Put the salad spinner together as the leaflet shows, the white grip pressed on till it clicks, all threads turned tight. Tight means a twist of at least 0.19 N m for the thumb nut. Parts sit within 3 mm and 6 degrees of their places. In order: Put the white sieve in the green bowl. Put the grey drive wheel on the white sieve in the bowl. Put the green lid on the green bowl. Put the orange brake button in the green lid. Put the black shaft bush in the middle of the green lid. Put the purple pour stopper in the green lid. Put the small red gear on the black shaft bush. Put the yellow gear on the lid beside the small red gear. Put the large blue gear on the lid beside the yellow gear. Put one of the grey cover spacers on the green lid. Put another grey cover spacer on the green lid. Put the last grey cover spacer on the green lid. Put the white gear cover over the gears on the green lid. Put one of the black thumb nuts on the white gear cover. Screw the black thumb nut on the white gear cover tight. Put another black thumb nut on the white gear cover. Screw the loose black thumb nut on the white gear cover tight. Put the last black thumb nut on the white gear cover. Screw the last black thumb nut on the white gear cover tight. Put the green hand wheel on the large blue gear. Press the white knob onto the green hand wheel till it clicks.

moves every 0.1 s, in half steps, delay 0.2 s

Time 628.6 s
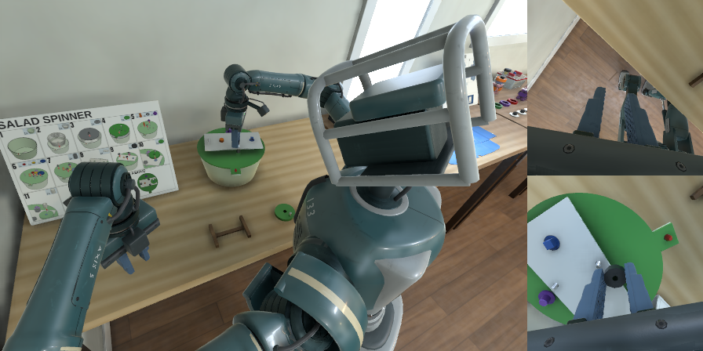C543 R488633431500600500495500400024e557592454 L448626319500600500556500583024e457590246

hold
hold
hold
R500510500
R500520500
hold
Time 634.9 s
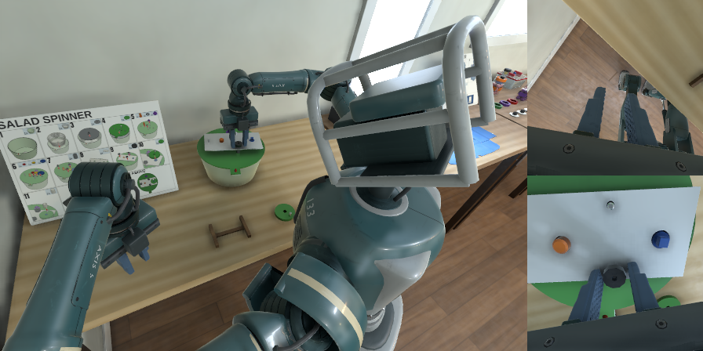C543 R489638434501600500589500546031e562586454 L448626319500600500556500583024e457590246

R500500502500378500500
R500500500500378500500
R500498500498376500500e498504500
R500500500498376500500
R500500500500376500500
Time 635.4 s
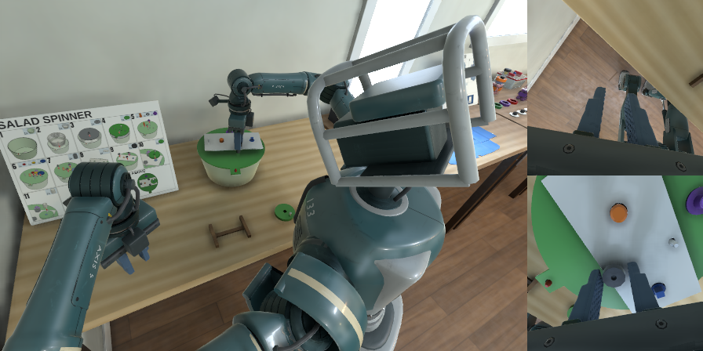C543 R489638434500600500499500600031e562589455 L448626319500600500556500583024e457590246

R500500500500378500500
R500498500500376500500
R500500500498378500500
R500500500498376500500e498504500
R500500500500378500500
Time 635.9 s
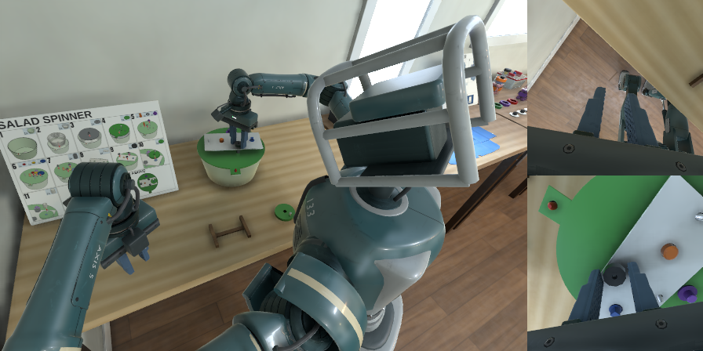C543 R489637434500600500410500544031e561592455 L448626319500600500556500583024e457590246

R500500500500376500500
R500500500500378500500
R500500500500378500500
R500500500500376500500e496502499
R500500500500376498500
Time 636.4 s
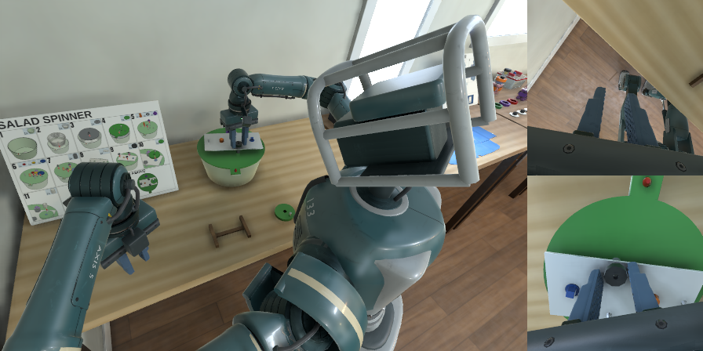C543 R489637434500600499415500448031e561594455 L448626319500600500556500583024e457590246

R500498500500386500469
R500500500500426500500
R500500500
R500500500500496500500
R500500500500508500500
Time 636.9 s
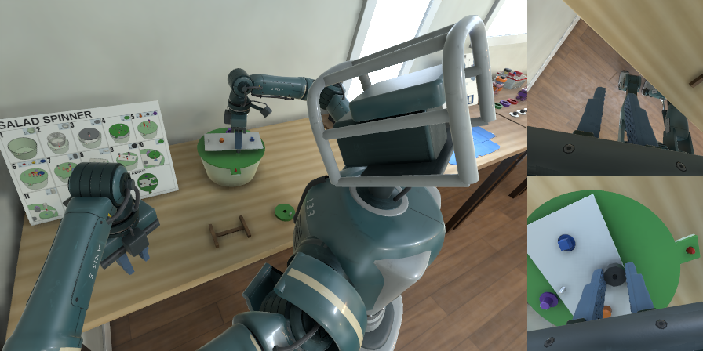C543 R489637434500600500507500400024e561595455 L448626319500600500556500583024e457590246

R500500500500550500500
R500500500500594500500
R500500500500618500500e500488498
R500500500500622500500
R500500500500624500500
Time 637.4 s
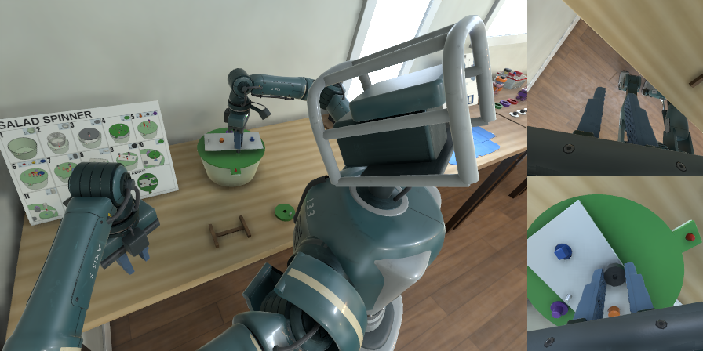C543 R489637434500600499475499403024e561595455 L448626319500600500556500583024e457590246

R500500500500622500500
R500500500500622500500
R500500500502622500500e501486498
R500500500502624500500
R500500500500624500500
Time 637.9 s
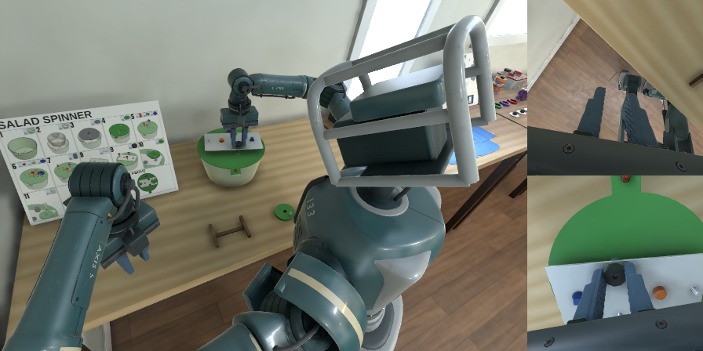C543 R489637434500600499405500468024e561593455 L448626319500600500556500583024e457590246

R500500500500624500500
R500500500502622500500e501486498
R500500500500624500500
R500500500500624500500
R500500500500624500500
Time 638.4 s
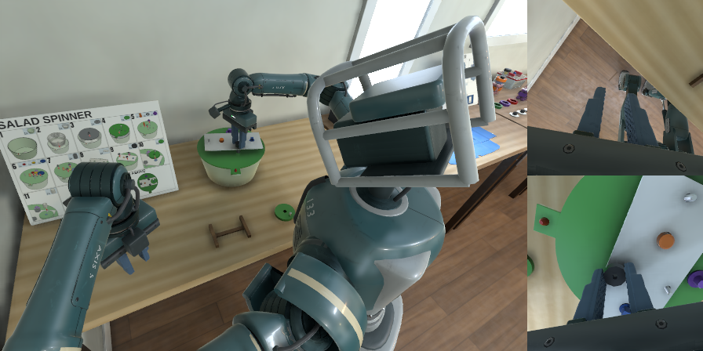C543 R489637434500600500437500578024e562590455 L448626319500600500556500583024e457590246

R500500500500622500500e499486496
R500500500500622498500
R500500500501624498500
R500500500502624500500
R500500500500624500500
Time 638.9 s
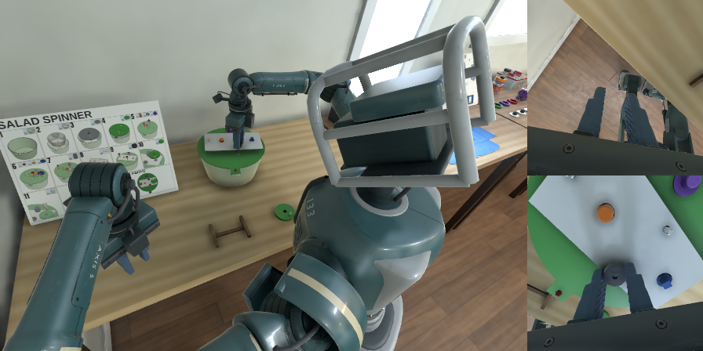C543 R489637434500600499541501591024e562587454 L448626319500600500556500583024e457590246

R500500500500622500500e501482496
R500500500502624500500
R500500500501624498500
R500500500500622498500
R500500500500622498500
